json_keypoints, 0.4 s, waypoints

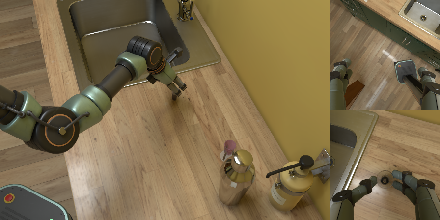R 546 -519 78, 40 -18 -90, -39 -92 0, 28, tips 0 -23 145, 12 21 146, -12 22 146. L 332 325 527, 32 -1 -95, -23 -97 -7, 126, tips 0 75 145, 12 -74 147, -12 -74 147. Camera -120 -820 966, 52 26 -81, 44 -90 0
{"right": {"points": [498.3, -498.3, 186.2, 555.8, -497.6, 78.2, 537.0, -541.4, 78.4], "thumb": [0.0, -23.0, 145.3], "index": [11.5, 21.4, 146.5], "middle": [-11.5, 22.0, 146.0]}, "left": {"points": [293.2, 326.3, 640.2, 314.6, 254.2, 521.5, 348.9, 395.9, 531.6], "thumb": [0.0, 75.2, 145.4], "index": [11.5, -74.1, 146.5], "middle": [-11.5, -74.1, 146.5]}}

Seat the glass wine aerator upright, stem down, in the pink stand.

{"right": {"points": [498.2, -498.4, 198.6, 553.3, -505.0, 91.0, 539.8, -535.0, 90.9], "thumb": [0.0, -14.7, 142.8], "index": [11.5, 14.3, 144.6], "middle": [-11.5, 16.4, 144.5]}, "left": {"points": [293.3, 326.2, 640.1, 314.8, 254.1, 521.4, 349.1, 395.8, 531.6]}}
